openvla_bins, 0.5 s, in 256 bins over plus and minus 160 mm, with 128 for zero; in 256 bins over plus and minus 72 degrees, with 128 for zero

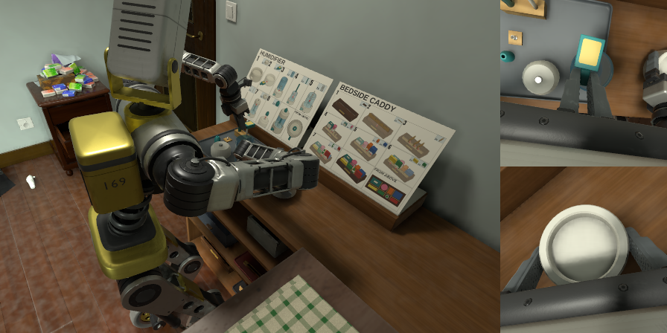R 120 60 1136, 65 52 55, 17 61 -78, 101. L -33 -155 1171, 23 65 73, 56 52 -64, 11. Base. Camera 759, 6 -79 -60

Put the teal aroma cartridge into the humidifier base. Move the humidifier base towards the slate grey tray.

130 115 118 128 128 128 254 128 128 128 128 128 128 17 128 128 128
